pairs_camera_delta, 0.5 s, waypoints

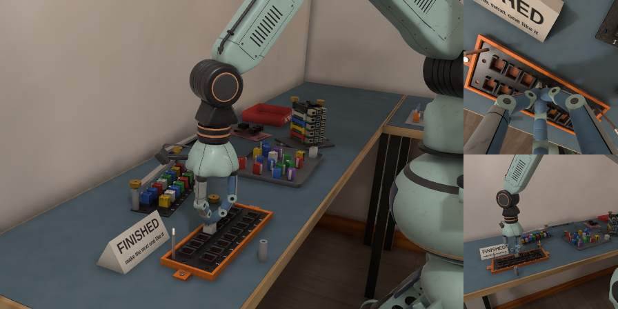R -41 114 908, -5 94 33, 44 -27 85, 0, tips 0 -7 147, 6 3 146, -5 3 146. Base. Camera 465, 5 -94 -34

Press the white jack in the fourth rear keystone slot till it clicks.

position x=+11 y=-34 z=+6 rotation rx=+0.4 ry=-4.6 rz=-2.0 grip=+18 thumb thumb_x=+0 thumb_y=-14 thumb_z=-1 index index_x=+12 index_y=+8 index_z=+0 middle middle_x=-12 middle_y=+7 middle_z=+0 | base forward=+0 left=+0 turn_left=+0.0
